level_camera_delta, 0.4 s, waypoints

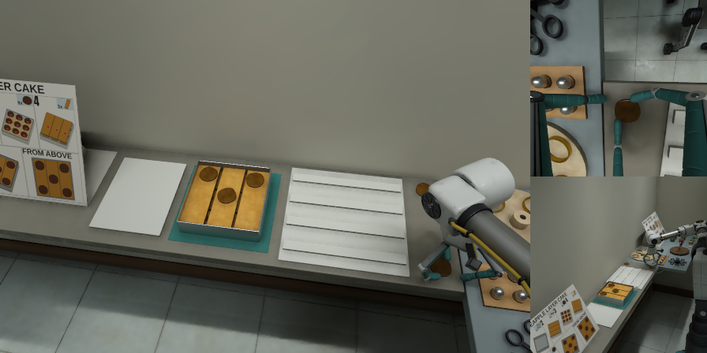R 388 818 395, 11 99 -8, -77 14 62, 47, tips 0 -30 179, 27 14 178, -27 14 178. Base. Camera 1610, -1 77 64, 100 2 0

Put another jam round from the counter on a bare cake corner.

R502493498499500500497t500500499i497500501m502500501
